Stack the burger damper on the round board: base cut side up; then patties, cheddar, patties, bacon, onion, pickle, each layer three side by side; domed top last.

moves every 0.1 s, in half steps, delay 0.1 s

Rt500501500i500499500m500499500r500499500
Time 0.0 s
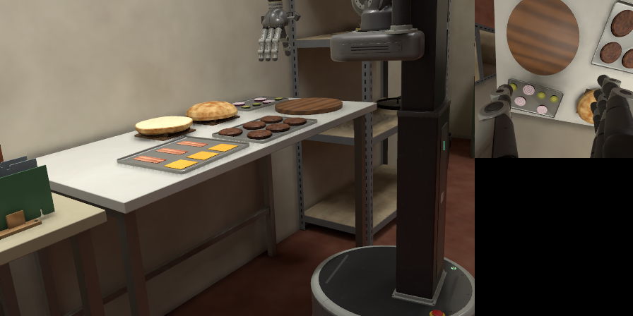C517 R538548767500600500448500415152t500408676i530590678m500590678r470590678e581416704

R491502492500496500500t500509500i500491500m500491500r500491500
R479504481503490499500t500512500i500488500m500488500r500488500
R460508461505480499500t500510499i500489499m500489499r500489499
R440510440506470497500t500508499i500490499m500490499r500490499
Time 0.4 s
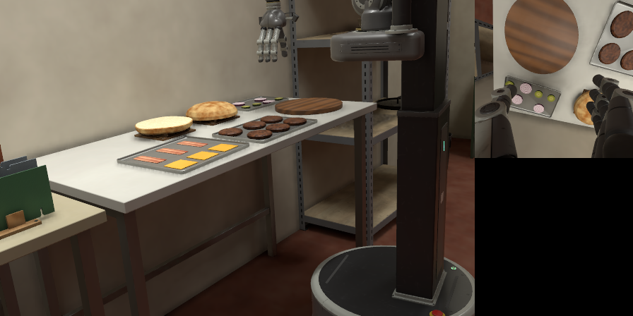C517 R535549764500600501453501412138t500418677i530579679m500579679r470579679e581416703

R423514426509464496500t500507500i500489500m500489500r500489500
R415516419511460497500t500507500i500488500m500488500r500488500
R413516415511456497500t500507500i500488500m500488500r500488500
R411516414510456499500t500508500i500488500m500488500r500488500
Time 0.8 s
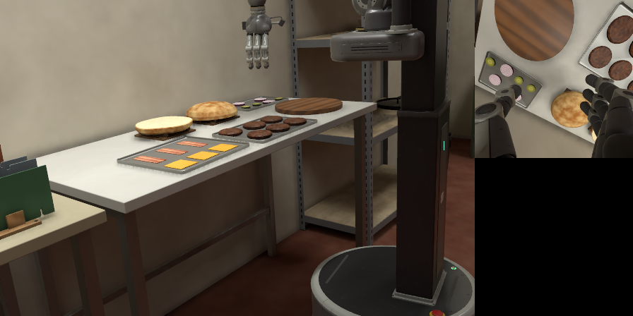C517 R517552748502600509480509402116t500426676i530565678m500565678r470565678e575416698

R411516414510456499500t500508499i500488500m500488500r500488500
R413516415511456502500t500509499i500488500m500488500r500488500
R411516414510456503500t500510500i500495500m500495500r500495500
R413516415510456503500t500510500i500495500m500495500r500495500
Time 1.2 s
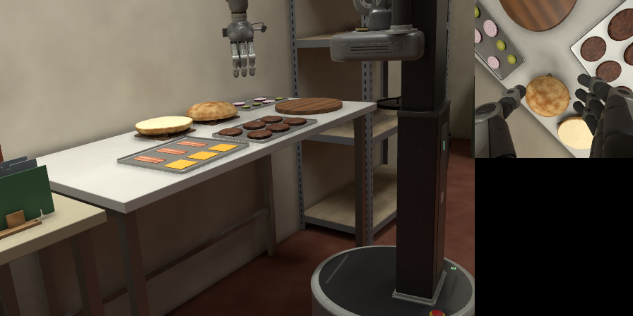C517 R497556729498599517514517402092t500435676i530551678m500551678r470551678e566419691

R413516415511456504500t500511500
R413516415510456506500t500505500i500499500m500499500r500499500e457520462
R415516415509456505500t500505500i500496500m500496500r500496500e457522462
R414516416509456505500i500499500m500499500r500499500
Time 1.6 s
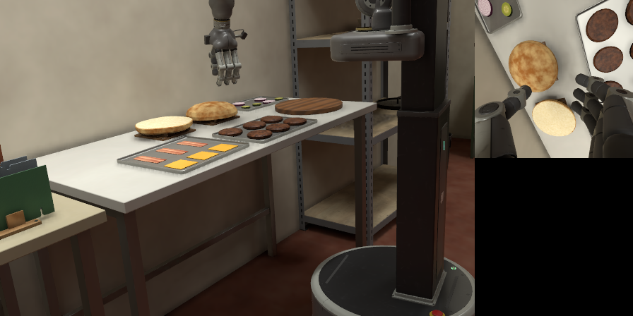C517 R478559710489597522545525414080t500445676i530548678m500548678r470548678e556423684

R413516418509456508500t500505500
R413516418508456509500t500506500i500498500m500498500r500498500
R420526422506460510500t500513498i500494499m500494499r500494499
R429538431504464509500t500501500i500501500m500501500r500501500
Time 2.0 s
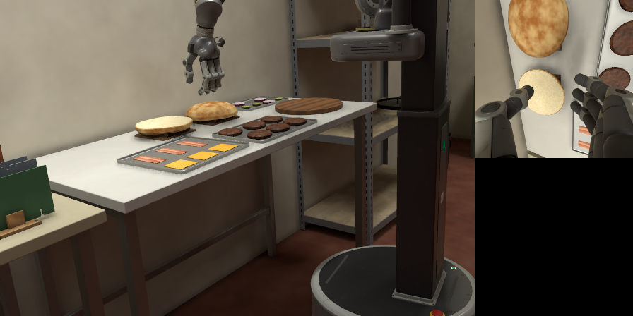C517 R458563692476594523569533436072t500450676i530546678m500546678r470546678e547429677

R446544449503472506500
R467540469501482505500
R485524487
R497508498501498503500
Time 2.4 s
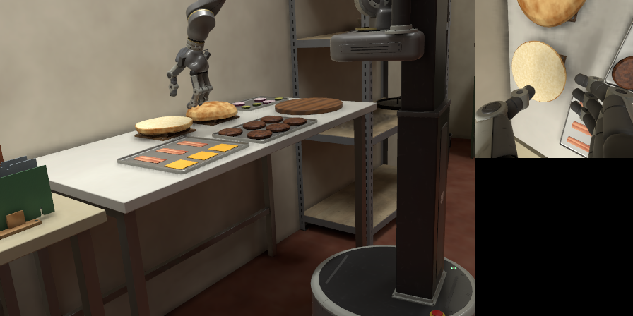C517 R447572682469593520578537450073t500451676i530547678m500547678r470547678e538437673

hold
R502500501
hold
hold
hold
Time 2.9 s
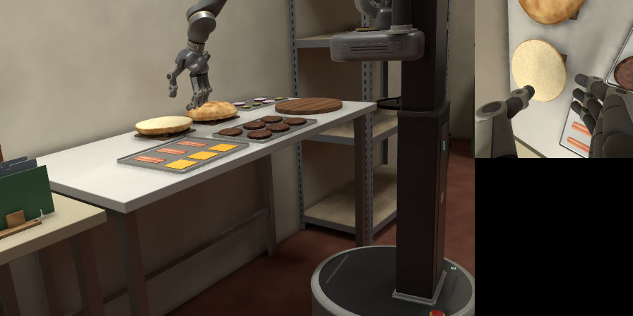C517 R447573682468593520578538450073t500450676i530547678m500547678r470547678e538438672

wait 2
R491514499500506500500
R481530496500514500500
R467550493498524499500
R460562489498532499500
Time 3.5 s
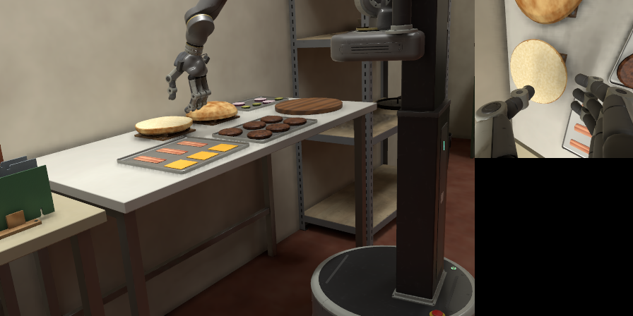C517 R445576681469593522575538446074t500450676i530547678m500547678r470547678e535441671

R466564492500528500500
R475558495502516501500
R489548498502508501500
R496538502
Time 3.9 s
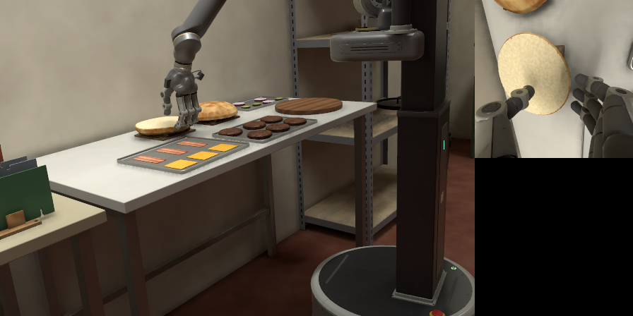C517 R438589680475593527564537433074t500450676i530547678m500547678r470547678e525455666

R499530502
R500524500t500501500
R500516500502500504500t500504500i500498500m500498500r500498500
R498508503506500506500t500503500i500497500m500497500r500497500
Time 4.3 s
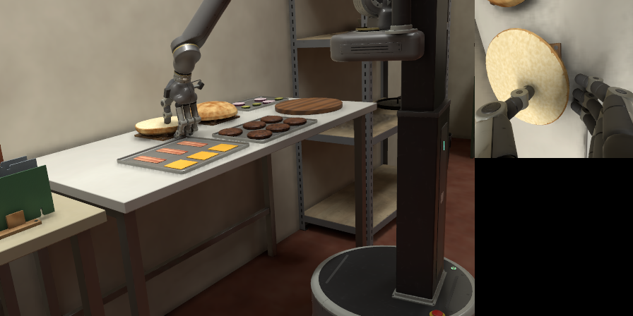C517 R437597680475593528563537432073t500450676i530547678m500547678r470547678e523461664

R498506503508500507500i500499500m500499500r500499500
R495508504508500507500t500504499i500498500m500498500r500498500
R497508505508500507500t500505499i500498500m500498500r500498500
R497508505506500506500
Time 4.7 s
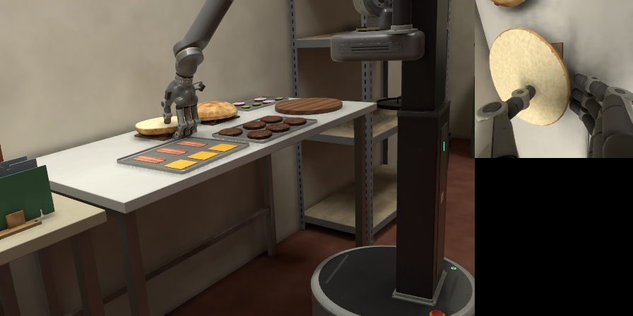C517 R437597680471590532561543434068t500453676i530544678m500544678r470544678e523461659

R496508507506500506500t500504500i500498500m500498500r500498500
R494506506506500506500m500498500
R495506504506500506500t500504500i500499500m500498500r500498500
R497504505i500499500
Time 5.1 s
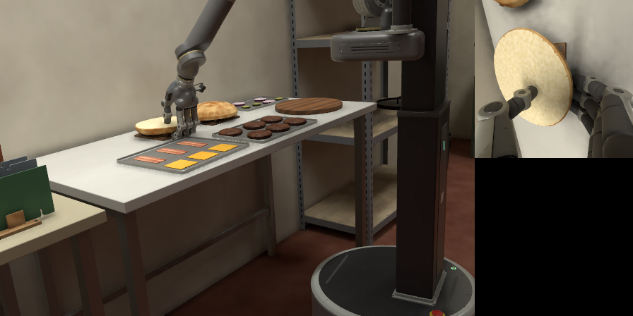C517 R436597681467588535560547435060t500457675i530541677m500541677r470541677e523462655

R497502505502500501500t500504500i500498501m500498501r500498501
R496500507499500497500t500503500
R497498505496500495500t500503500i500498500m500498500r500498500
R497496505494500494500i500498500m500498500r500498500
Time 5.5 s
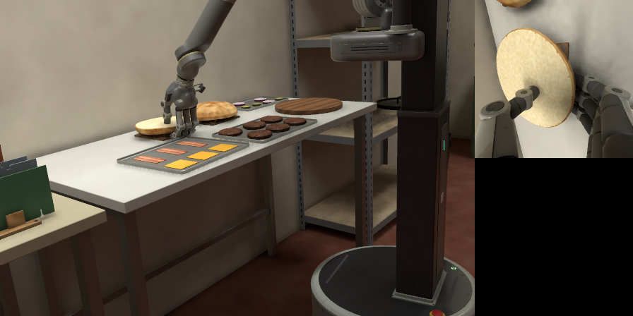C517 R435597682467588535560548436054t500460675i530539678m500538678r470539678e523462654

R497496505494500494500t500503500i500497500m500497500r500497500
R495496504493500496500t500503500
R495494504493500496500t500503500i500498500m500497500r500498500
R497494505494500494500t500503500i500498500r500498500
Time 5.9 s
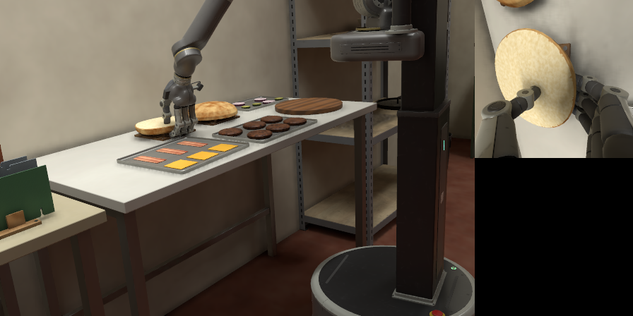C517 R435596683470590532561543434049t500463675i530536678m500536678r470536678e522462661

R497496505494500494500t500503500i500497500m500497500r500497500
R495496504496500495500r500497500
R495496504495500497500t500503500i500497500m500497500r500497500
R497498505i500497500r500497500
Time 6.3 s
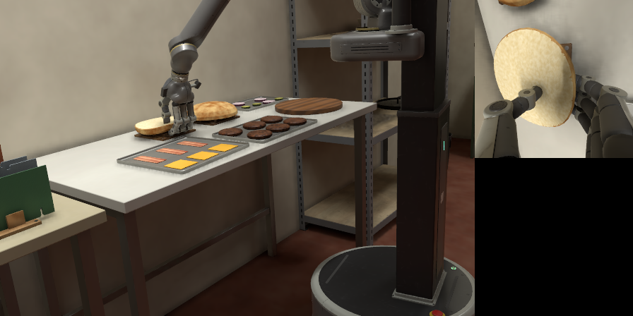C517 R434595684474592528563538432045t500466675i530534678m500534678r470535678e522462667

R496498507498500499500t500503500m500497500r500497500
Ri500497500r500497500
R499496502511500509500t500502500m500497500
R500492500521500519500t500502500i500497500r500496500
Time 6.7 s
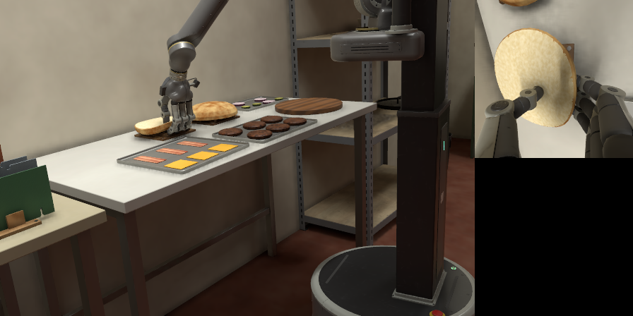C517 R433595684475593527563537432040t500468675i530532678m500532678r470533678e522462669

R502488497524500523500m500496499r500496499
R501488498524500523500t500502500i500497500e520512369
R499486502524502523500m500496499r500496499
R498482503527502522500r500498500
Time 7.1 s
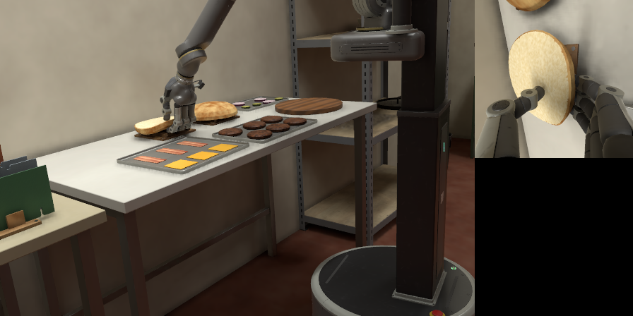C517 R434593684462583540557556439039t500470675i530530678m500533678r470530678e525461647

R495482504525500521500t500501500m500492499r500498500
R494482506523500520500
R493486508515502513500t500501500
R493492508
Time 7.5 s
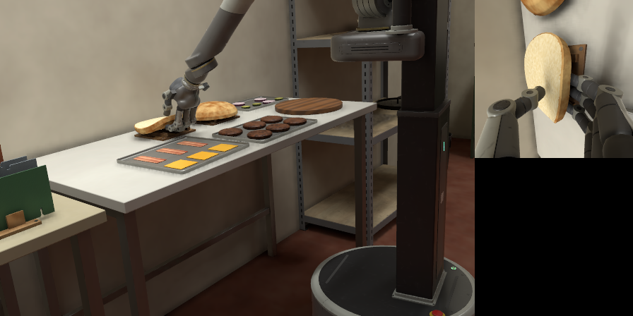C517 R434589684450569553547572450049t500471675i530529678m500543680r470529678e532471620

hold
R494498510502500504500
hold
hold
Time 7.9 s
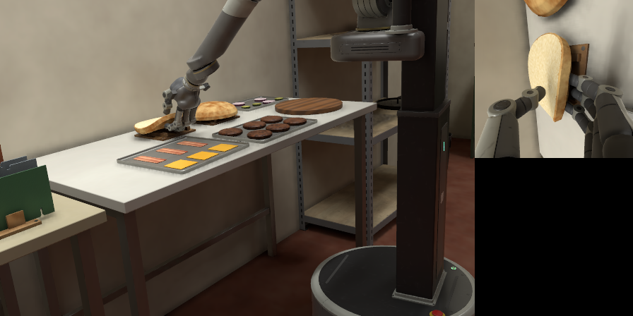C517 R434589684449567554546574451049t500472675i530529678m500544680r470529678e533473618

hold
hold
hold
R494494510
R489478515506502506500
